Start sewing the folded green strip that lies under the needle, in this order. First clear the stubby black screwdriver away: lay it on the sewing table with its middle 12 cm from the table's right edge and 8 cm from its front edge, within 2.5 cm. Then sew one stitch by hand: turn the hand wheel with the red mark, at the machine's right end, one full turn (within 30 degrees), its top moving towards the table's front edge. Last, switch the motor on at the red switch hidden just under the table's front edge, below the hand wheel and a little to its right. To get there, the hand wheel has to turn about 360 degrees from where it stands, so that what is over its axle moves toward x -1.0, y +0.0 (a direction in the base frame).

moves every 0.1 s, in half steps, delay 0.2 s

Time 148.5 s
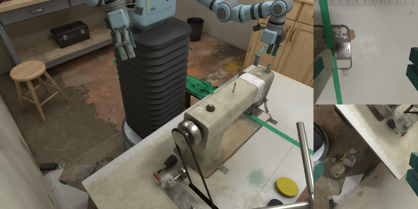C543 R476601423525594476498476403120e404539452 L618637463500600500576500565120e581597506

hold
R501500502
R509502506505500495500
R521506515514498487500
R535508527522496479500
R549508537529496472500
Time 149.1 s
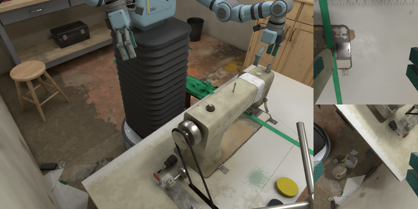C543 R478601424527594479497479402120e405539452 L618637463500600500576500565120e581597506

R563502546540498462500
R575488554548498454500
R583472555555500445500
R585452550562502439500
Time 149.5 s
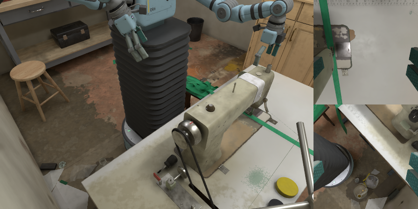C543 R492602435553584508498510401120e403551445 L618637463500600500576500565120e581597506

R584430537570506433500
R576412517575512428500e509626471
R566396490585516424500e515638481
R546396454592522426500e526644494
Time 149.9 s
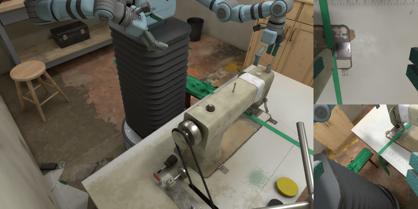C543 R507590443582546535508551414120e402567440 L618637463500600500576500565120e581597506

R529408416600528430500
R508440383605532435500
R498474341612542439500
R496518305606558456500
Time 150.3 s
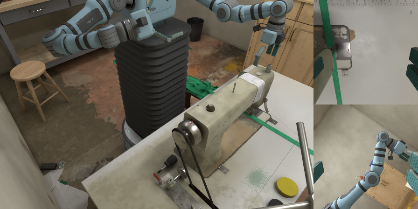C543 R515570431593475526534586462120e407597438 L618637463500600500576500565120e581597506

R501548305584568484500
R501568329567566510500
R498584359560560523500
R495598386561552529500
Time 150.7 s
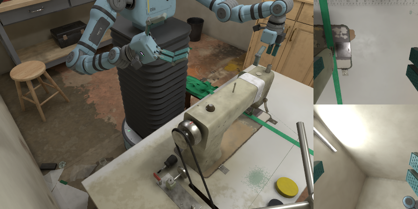C543 R514574391581456461550587504120e419621444 L618637462500600500576500565120e581597506

R493608418562540534500
R495614452561530538500
R495618478559522543500
R491612496552512550500
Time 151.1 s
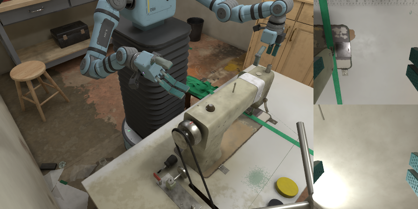C543 R514596369567499426534589529120e432627443 L618637463500600500576500565120e581597506

R480606505545502559500
R468594513540492563500
R458580519536482564500
R455564524533476560500
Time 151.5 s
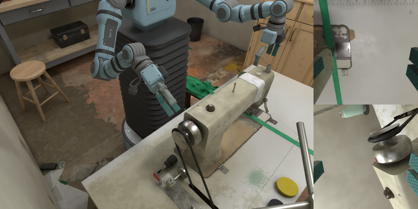C543 R511620368552549430502581558120e443628440 L618637463500600500576500565120e581597506

R454550530532474555500
R459534531528474544500
R468524531524476535500
R473516526519480525500
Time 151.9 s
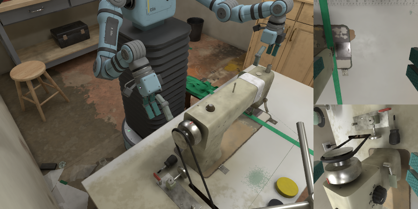C543 R501633374535581453460558571120e447624435 L618637463500600500576500565120e581597506

R481510520515486516500
R487504511510492511500
hold
hold
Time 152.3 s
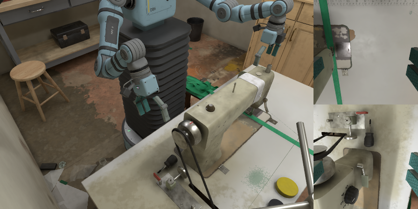C543 R496637379526591469442541570120e449621433 L618637463500600500576500565120e581597506

L503500505
L508500508
L512500511
L516498512
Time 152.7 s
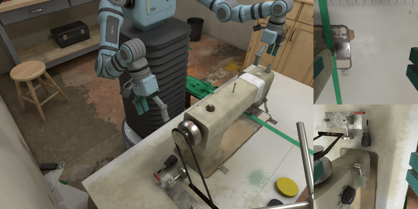C543 R496637379525592470440539570120e450621432 L618637463500600500576500565120e581597506

L514500512
L510500509
L505500505
hold
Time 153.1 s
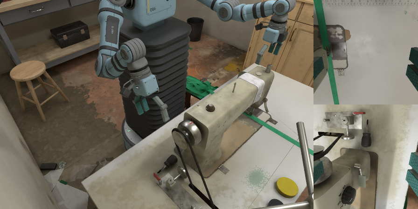C543 R496637379525592470440539570120e450621432 L621637466500600500576500565120e583597508

hold
hold
R500508500e500508500 L500508500e500508500
R500522500e500522500 L500522500e500522500
R500536500e500536500 L500536500e500536500
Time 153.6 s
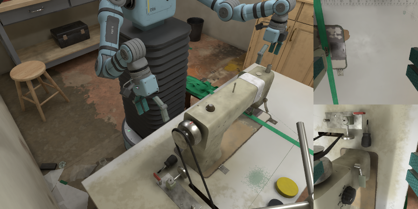C543 R496637379525592470441539570120e450621432 L622637466500600500576500565120e583597508

R500548500e498544501 L500548500e500546500
R500550500e497546503 L500550500e500546502
R500542502e500542502 L500542500e500542500
R500538502e500540500 L500536500e500538500
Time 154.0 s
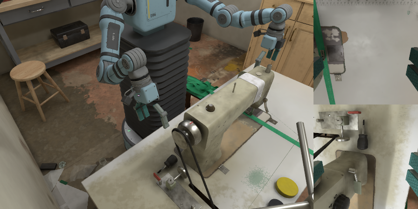C543 R496648379525592470441539570120e450631433 L622648466500600500576500565120e583607508

R500538500e500540500 L500538500e500540500
R500536500e500538498 L500536500e500538500
R500536500e500538500 L500538500e500538500
R500534500e500538498 L500534500e500538500
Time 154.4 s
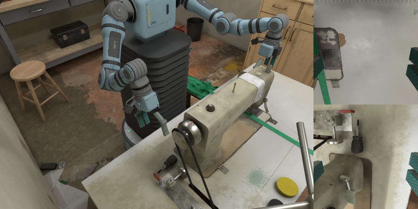C543 R496655379525592470441539570120e450637433 L622655466500600500576500565120e583614508

R500524500e503532495 L500524500e502532499
R500510502
hold
R500498500
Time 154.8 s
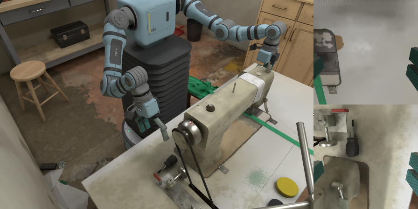C543 R496662379525592470441539570120e450645432 L622662466500600500576500565120e583622508

hold
hold
R515514487500500500480
R533530475500500500460
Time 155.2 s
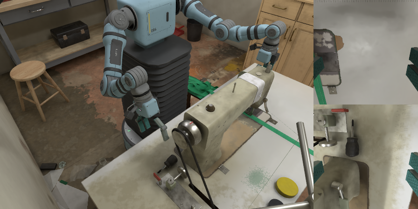C543 R496661379525592470441539570120e450646432 L622661466500600500576500565120e583622508

R545538468500500500460
R548542464498502500460
R541544469498502500473
R529544476498500500488
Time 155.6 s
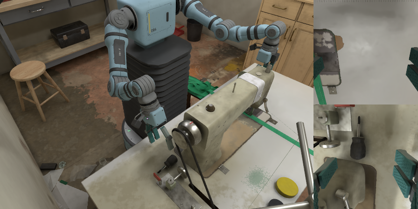C543 R503668374525592471440538571077e458646433 L622661466500600500576500565120e583622508

R517540482
R510536486496502499490
R508530492 L500500502
R508526494498500500500
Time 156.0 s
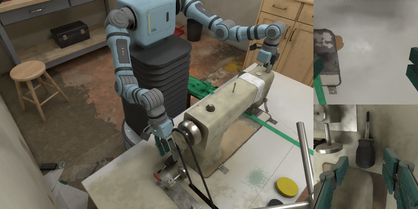C543 R509677369525592471441538571052e465646433 L622661466500600500576500565120e583622508

R503514495
R500504498
hold
R500500500500500500478
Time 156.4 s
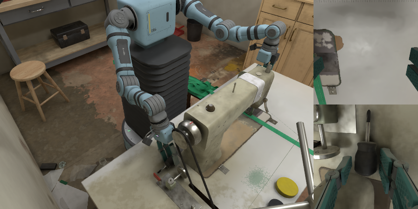C543 R510682367525592470441539571044e467646434 L622661466500600500576500565120e583622508

hold
hold
hold
hold
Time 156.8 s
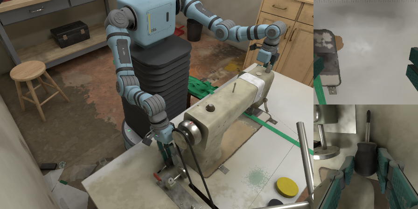C543 R510682367525592470441539571035e467646434 L622661466500600500576500565120e583622508

hold
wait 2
R490474500
R472452495
R439462487
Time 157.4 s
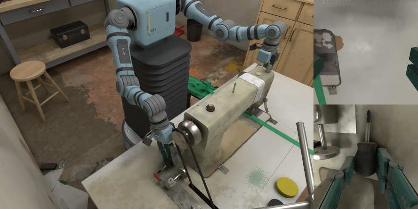C543 R510681367525592470441539571035e467646434 L622661466500600500576500565120e583622508

R410482480
R394494478
R390500477
R390500477
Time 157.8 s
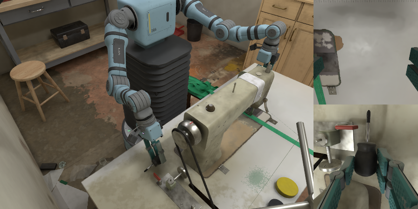C543 R495674364525592470441539571035e457644431 L622661466500600500576500565120e583622508

R398502479
R416512483
R437522487
R465530493
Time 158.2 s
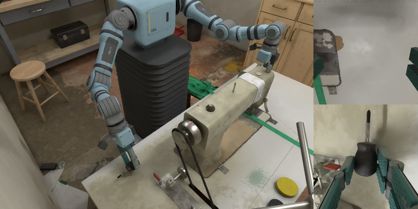C543 R472675359526592470441539571035e438639430 L622661466500600500576500565120e583622508

R486530497
R498520500
hold
hold
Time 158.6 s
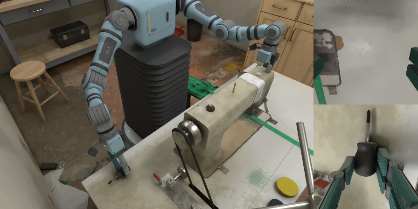C543 R465682357525592470441539571035e433639431 L622661466500600500576500565120e583622508

hold
R502500500500500500522
hold
hold
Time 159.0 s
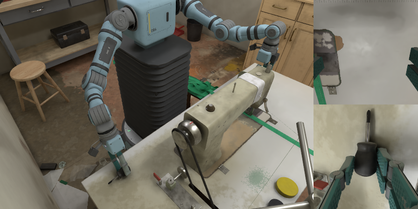C543 R465682358525592470441539571035e433639431 L622661466500600500576500565120e583622508

R498502501
R498498501
R497470503
R501436504498500500505
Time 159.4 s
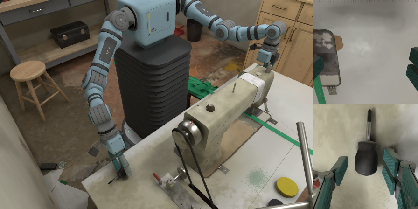C543 R466681358525592470441539571057e433639431 L622661466500600500576500565120e583622508

R518416502495500497500
R537408499492500492511
R551404494488500491500
R556408491488500491507
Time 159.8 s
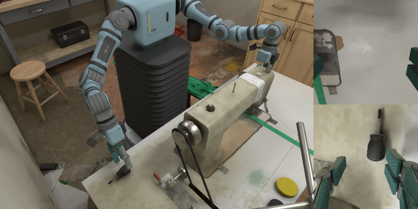C543 R468667358526591467442542570064e431636430 L622661466500600500576500565120e583622508

R560410492486500488500
R563412495486500488507
R569416503488500491500
R576422510490498491508
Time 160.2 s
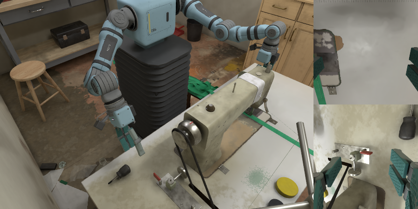C543 R480648357532585458446553565078e438632426 L622661466500600500576500565120e583622508

R582436520492498492500
R588446528494500492507
R590456537495498495500
R587466540497498497504
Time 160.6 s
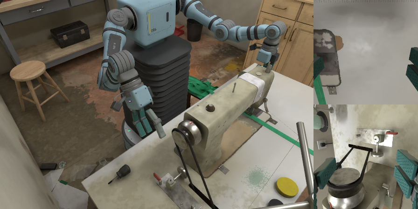C543 R499631361537580452449561561097e456629423 L622661466500600500576500565120e583622508

R572476534497498497500
R551484527
R525492514
hold
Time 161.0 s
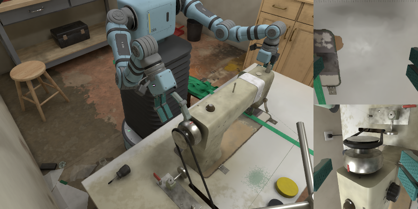C543 R514625368539578451449563559101e469629425 L622661466500600500576500565120e583622508

hold
hold
R512514486507500506500
R521528474516500512500
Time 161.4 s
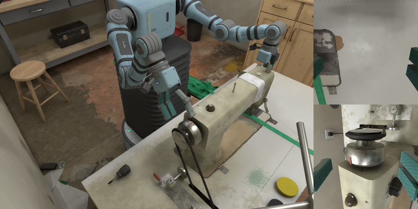C543 R516625369539578451449563559101e473629425 L622661466500600500576500565120e583622508

R523536473517500516500
R521538474517502516500
R517540480517502514500
R512536484513500514469
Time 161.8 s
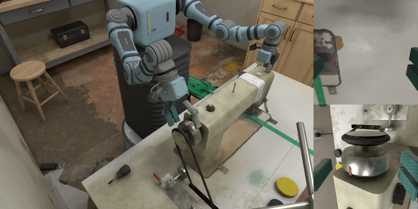C543 R520631364532586460444551565101e479623425 L622661466500600500576500565120e583622508

R506520491
hold
hold
R500500500500500500500
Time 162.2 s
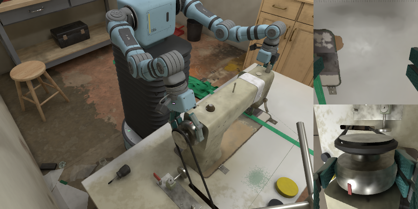C543 R523637361525591468440541569085e484615425 L622661466500600500576500565120e583622508

hold
hold
hold
hold
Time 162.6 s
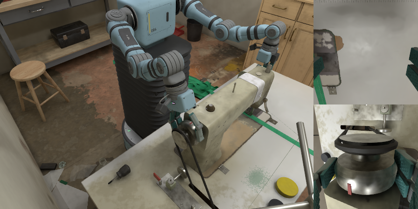C543 R523637361525591468440541569084e484615425 L622661466500600500576500565120e583622508

hold
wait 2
R500500500498502500500
R500500500492502492500
R500500500482502483500
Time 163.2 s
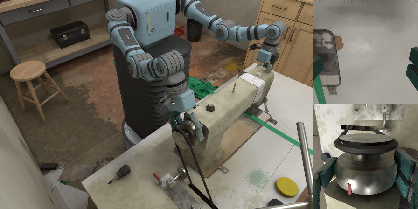C543 R523637361525591468440541569084e484615425 L622661466500600500576500565120e583622508

R500500500473502475500
R499500498464502469500
R499500498463502466500
R500500498461502466500
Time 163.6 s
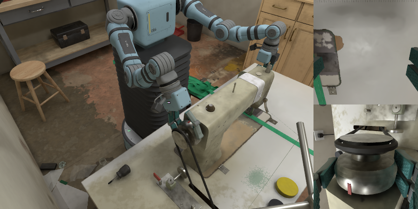C543 R523637361538580453448560560084e478628427 L622661466500600500576500565120e583622508

R500500498463502466500
R500500498463502466500
R500500498463502464500
R500500498462502464500
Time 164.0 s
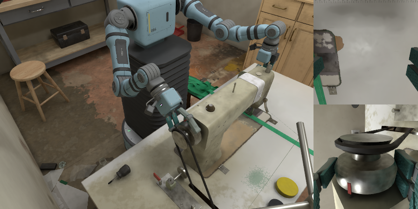C543 R523637361556545430470589533084e459650436 L622661466500600500576500565120e583622508

R500500498463502464500
R500500498465500467500
R500500498467500467500
R500500498467500467500
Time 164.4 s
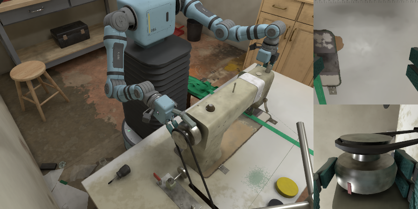C543 R522638361563509423493600506084e451658444 L622661466500600500576500565120e583622508

R500500498470500470500
R500500498474500473500
R502500499482500481500
R502500499489500487517
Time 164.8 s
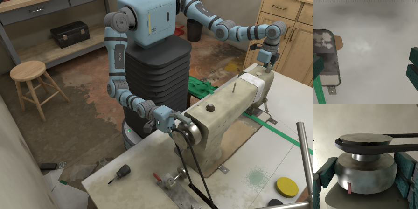C543 R522638361561471426518596477084e451663451 L622661466500600500576500565120e583622508

R502498499494498490500
hold
R500500500502500500500
R500500500503500503500
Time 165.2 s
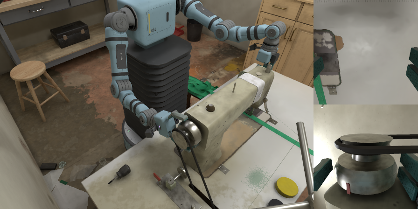C543 R523638361558459430526591469102e455664452 L622661466500600500576500565120e583622508

R500500498510500509500
R499500498521502515500
R498498500529500524500
R500498502534500529500
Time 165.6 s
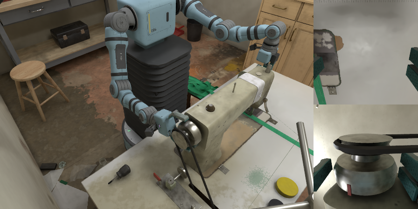C543 R523638361560469426520595477101e453663452 L622661466500600500576500565120e583622508

R500498502537500532500
R500500500539500534500
R502500500541500535500
R500500500541500535500
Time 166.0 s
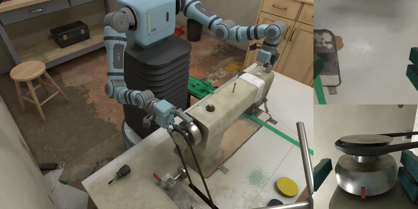C543 R523637361563506422497600504101e450660446 L622661466500600500576500565120e583622508

R500502500543498535500
R500502500543498535500
R500500500543500535500
R500500500542500537500
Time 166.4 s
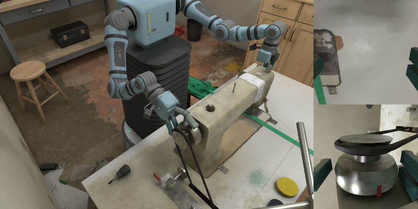C543 R523637361558540429474592531101e456653438 L622661466500600500576500565120e583622508

R500500502542500537500
R500498502541502535500
R500498502539502532500
R500498502534500529500
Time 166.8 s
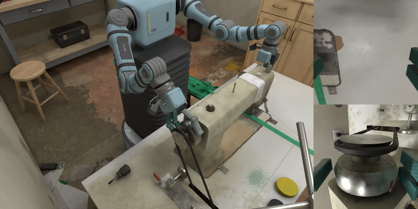C543 R523638360543573447452568556101e471638429 L622661466500600500576500565120e583622508

R500498502523500522500
R500500502515502516468
R498500500506502508500
hold
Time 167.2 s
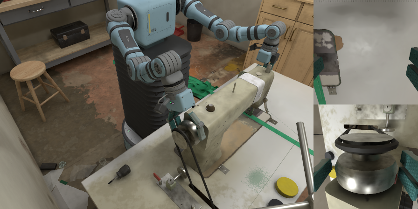C543 R523637361526591467441542569100e484616425 L622661466500600500576500565120e583622508

hold
hold
hold
R500500500498500500500
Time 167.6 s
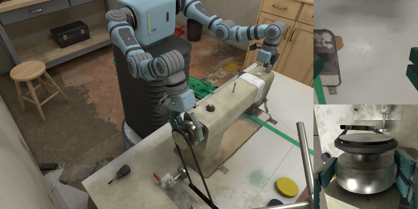C543 R523637361525591468441540570084e484615425 L622661466500600500576500565120e583622508

R500500500489500493500
R499500498481500485500
R499502498471500476500
R499502498464500471500
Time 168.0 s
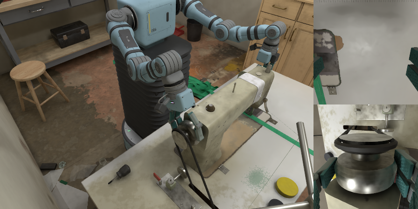C543 R523637361529588463442547567084e483618425 L622661466500600500576500565120e583622508

R499502498461500468500
R499502498461500468500
R499502496461500466500
R499502496461500468500
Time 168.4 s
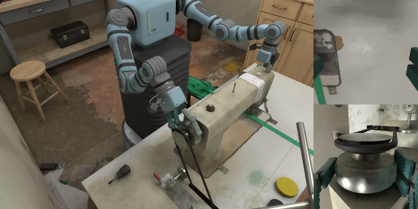C543 R523637361547566441457575550084e471638429 L622661466500600500576500565120e583622508

R499502496461500466500
R499502496461500468500
R499500496461500468500
R499500494464500469500
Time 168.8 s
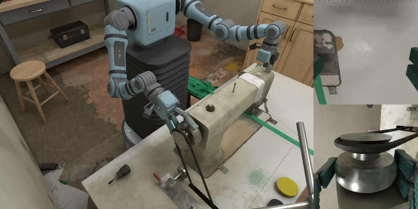C543 R523637361561529426481596522084e455653439 L622661466500600500576500565120e583622508

R499500494463500468500
R499500494463502468500
R501498494468502472500
R501498494473500477500
